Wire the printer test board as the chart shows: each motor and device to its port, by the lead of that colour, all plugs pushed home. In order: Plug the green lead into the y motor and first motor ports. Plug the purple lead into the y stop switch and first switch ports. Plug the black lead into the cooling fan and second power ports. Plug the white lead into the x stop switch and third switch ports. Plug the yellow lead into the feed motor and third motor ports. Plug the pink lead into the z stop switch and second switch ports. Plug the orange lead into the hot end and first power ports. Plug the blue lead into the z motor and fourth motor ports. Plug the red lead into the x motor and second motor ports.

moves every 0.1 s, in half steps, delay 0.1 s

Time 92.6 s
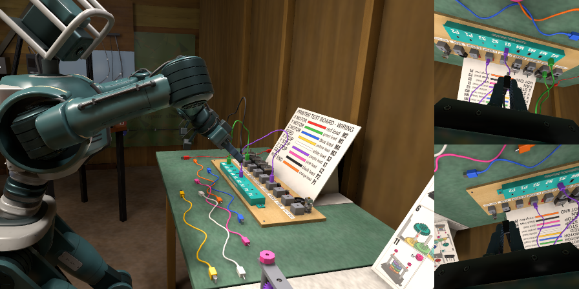C515 R516573491568571518475499597013e482513409 L507573541568571518475500597013e424527589

hold
hold
hold
R519502504 L500508496
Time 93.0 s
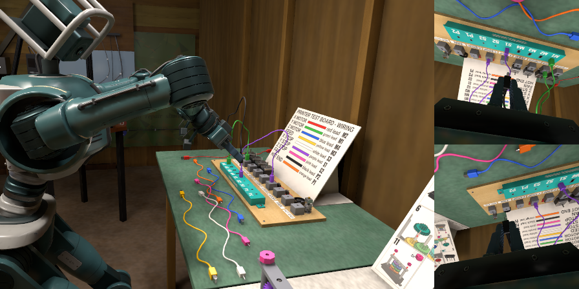C515 R516573491568571518475500597013e482513409 L507573541568571518475500597013e424527589

R540504508 L500516494
R572512515 L501520491
R596522521499500498500e510528526 L499520492
R609538522e512536536 L500512496
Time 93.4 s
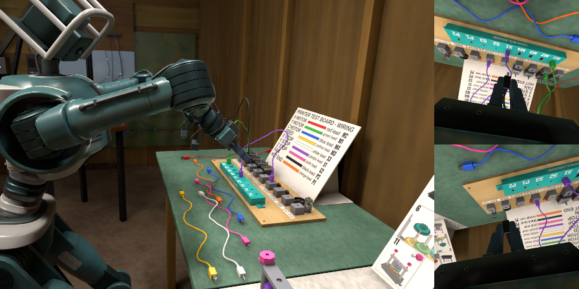C515 R523574493568571518475500597013e483515411 L507576539568571518475500597013e425528589

R607552523e512546542 L502504499499500498500
R595562519
R579566517499500498500
R561562513
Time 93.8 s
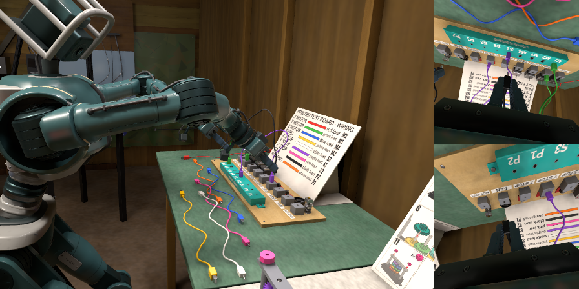C515 R545584498568571518475500597013e486524419 L508577539569571518475500597013e425529588

R545554511
R529538508
R515522505500498500500
R507510502
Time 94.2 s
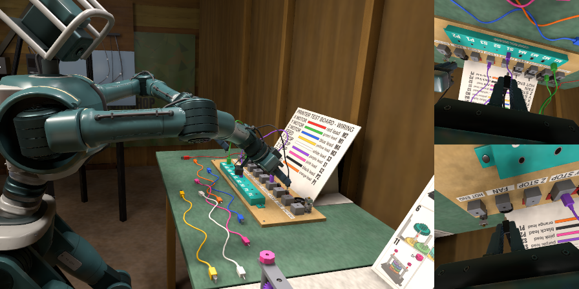C515 R555595500568571517475500597013e486534426 L508577539569571518475500597013e425529588

hold
hold
hold
hold
R498506501
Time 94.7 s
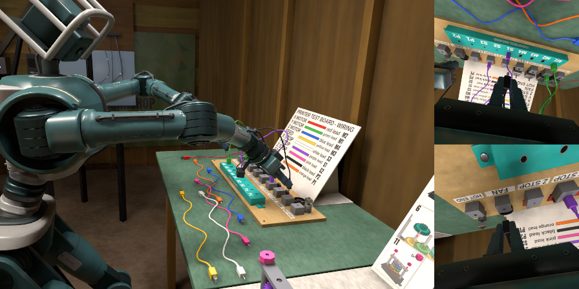C515 R556597501568571518475500597013e486535426 L508577539569571518475500597013e425529588

R498514501502500499500
R498520501504500499500e501506504
R500520500
R500518500
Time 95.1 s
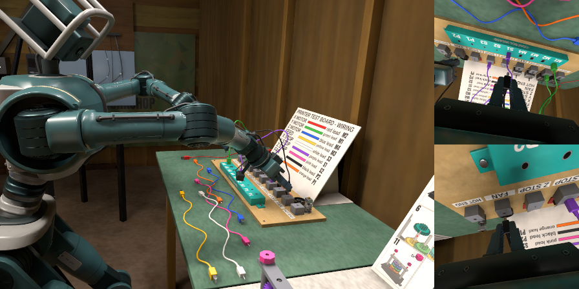C515 R556599501569570519475499597013e486536426 L508577539569571518475500597013e425529588

R500516500
R500512500
R501512502
hold
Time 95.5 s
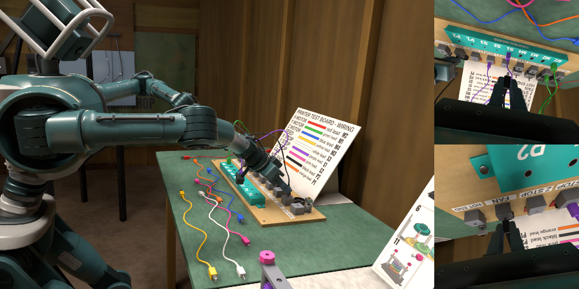C515 R556602501569570519475499597013e486538427 L507577539569571518475500597013e425529588

hold
R501512502500500500500
R501516502
R503522503
R503524503500500504500
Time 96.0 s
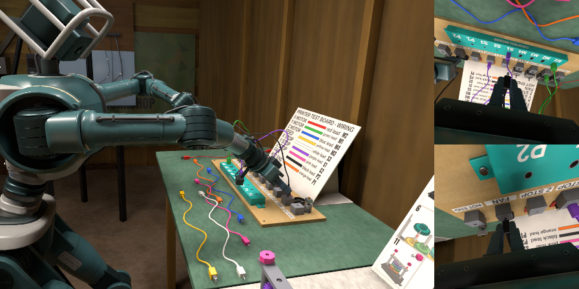C515 R556602501570569518475499597013e486538427 L507577539569570518475500597013e425529588

R503524503500498506500
R503522503499498509500
R503518503499500509500
R503514503499500509500
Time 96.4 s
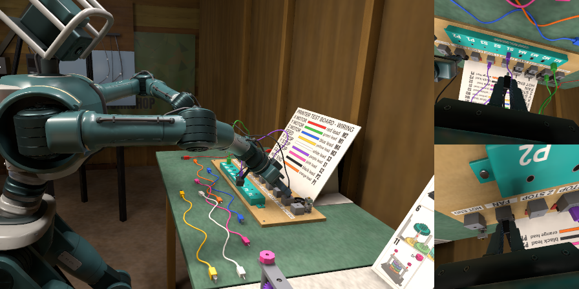C515 R556604501568571518475499597013e486539428 L507577539569570518475500597013e425529588

R501506502500500500500
R496498501502500493500
R496496501502498493500
hold
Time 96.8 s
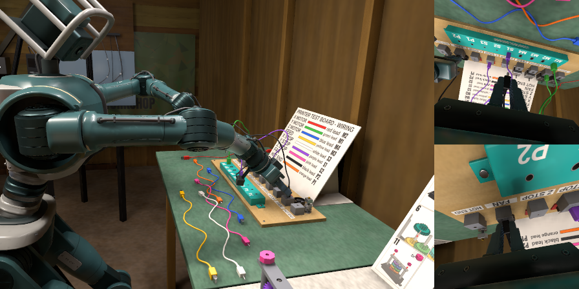C515 R556604501568571518475499597013e486539428 L508577539569571518475500597013e425529588

R499496503502500499500
hold
hold
R498496501500498500513
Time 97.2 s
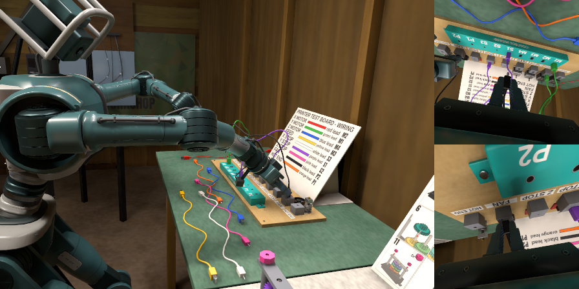C515 R556604501569570518475499597013e486539427 L508577539569571518475500597013e425529588

hold
R499500498500500500500
hold
R500502500
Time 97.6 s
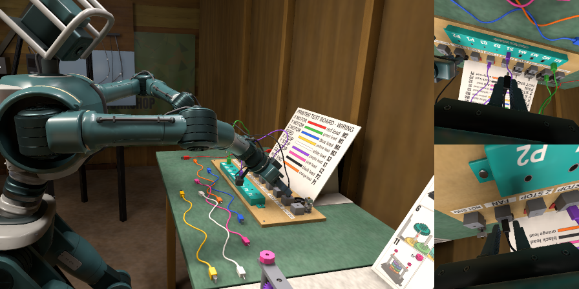C515 R556603501569570519474499597026e486539427 L507577539569571518475500597013e425529588

R497498499
R493492498
R485478495e501474491
R476462492 L499500498
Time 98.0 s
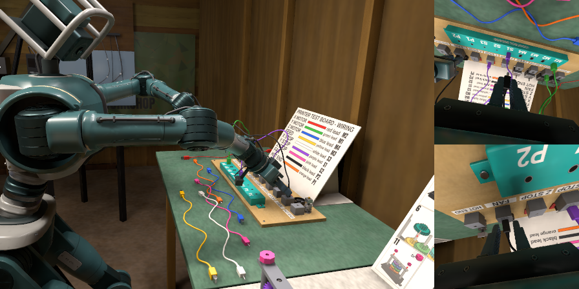C515 R555603501569570519475499597026e487538426 L508577539569571518475500597013e425529588

R470438488 L500498496
R464422480 L503498486
R463416461 L512502459
R465420436e489438423 L520506430e557494452
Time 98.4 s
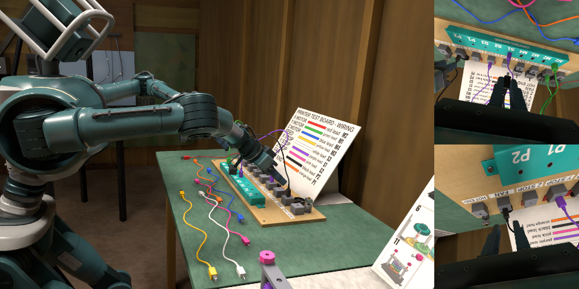C515 R549591498569570519474499597026e486529420 L508577538569571518475500597013e426529588

R465432409e481442402 L530512400e576496430
R459444389 L535520386e582502413
R458458379499502503500 L536536383500502500500
R459466377 L540544392
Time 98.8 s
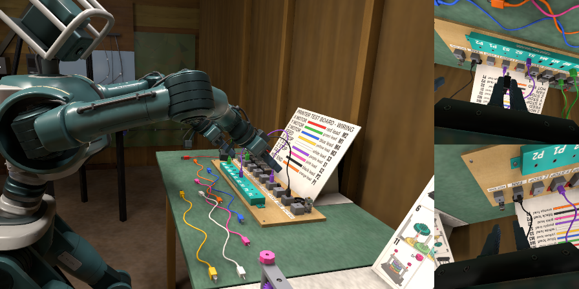C515 R541576481569569519474499597026e483518401 L514580519568571518475500597013e441529574

R460476380 L546550424
R461484388499500503500e444498393 L554550456
R469490415 L555546487
R480496441 L551540504
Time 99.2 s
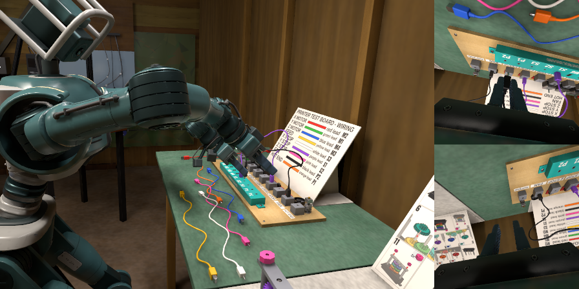C515 R533570456569570518475499597026e473516376 L523589502568571518475500597013e452536558

R490500469498500501500 L539530511e505516490
L523520508e502506495
L510508505
hold
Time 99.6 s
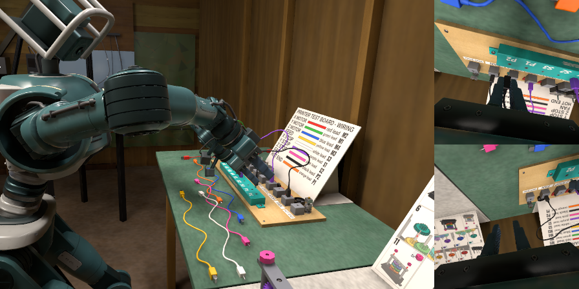C515 R530569448569570518474500597026e468517368 L531596503569571517476500597013e453539554

hold
hold
hold
hold
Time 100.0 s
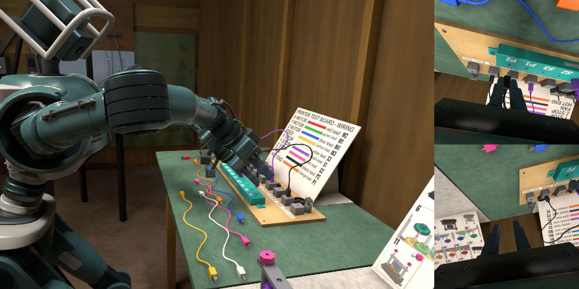C515 R530570448569571518475500597026e468517369 L532596503569571517476500597013e453539554

hold
L499500503
hold
L500500500
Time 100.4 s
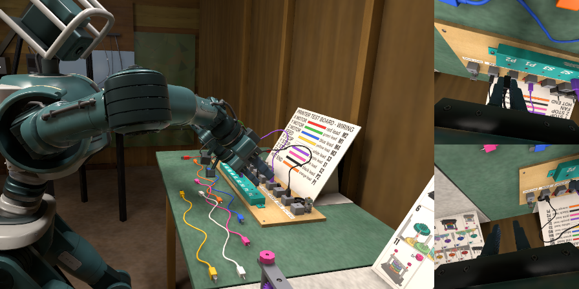C515 R530570448569571518475500597026e468517369 L532596504569571517476500597013e453539554

hold
hold
L500508500498500501500
L502514499497500499500
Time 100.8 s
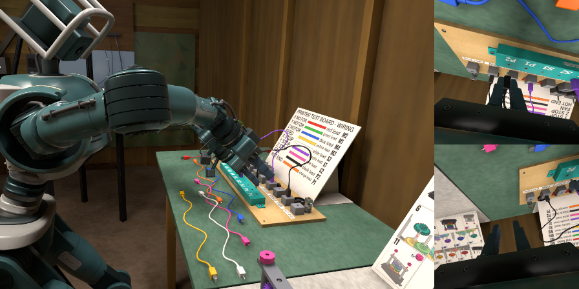C515 R530570448569571518475500597026e468517369 L532596504569571517476500597013e453539554

L502518499
L501520497
L501518497
L500516500
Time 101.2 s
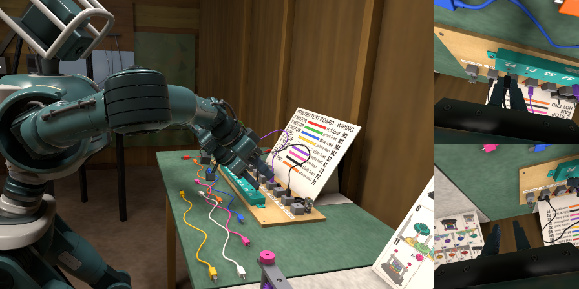C515 R530570448569571518475500597026e468517369 L532600503569570517476501597013e453542554

L500512500
L500512500
hold
hold
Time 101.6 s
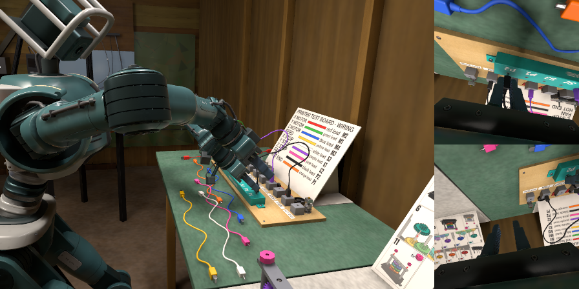C515 R530569448569570518475500597026e468517369 L532602503569570517475501597013e453543554

hold
hold
hold
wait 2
L502512499500500500500
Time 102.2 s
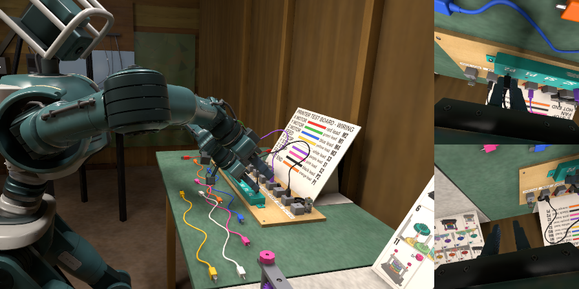C515 R530570448569570518475500597026e468517369 L532602503570570517476501597013e453543554

L502518499
L504522499
L504524500498500505500
L506524500497502508500
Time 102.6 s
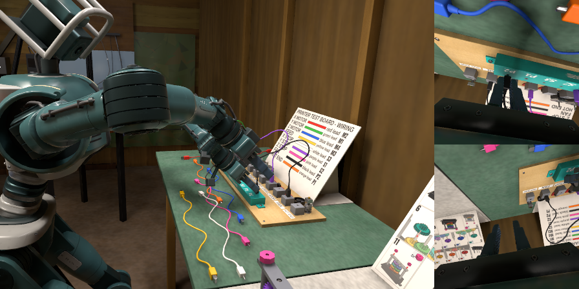C515 R530569448569570518475500597026e468517369 L532603503570569518475501597013e453544553

L506520500497502508500
L506516500497502508500
L504514500497500508500
L502508499498500501500
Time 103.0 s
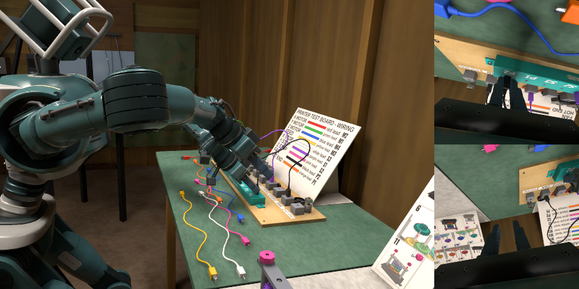C515 R530569448569570518475500597026e468517369 L532604503567572516476501597013e453544553

L499500498502500493500e499494503
L499498498
L499498498
hold
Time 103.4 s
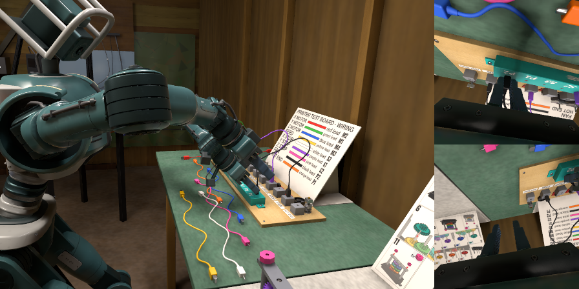C515 R530570448569571518475500597026e468517369 L532604503569570517475501597013e454544553

hold
hold
hold
hold
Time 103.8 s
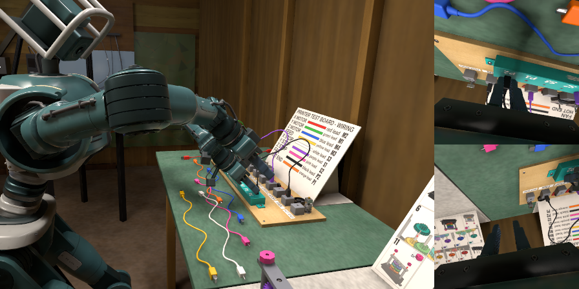C515 R530570448569571518475500597026e468517369 L532604503569570517475501597013e454544553

hold
R494504496491494505518 L499498498499500498513
R488510492483486511500
R477518485470476518500 L497496499
R469526480458466525500 L494492500
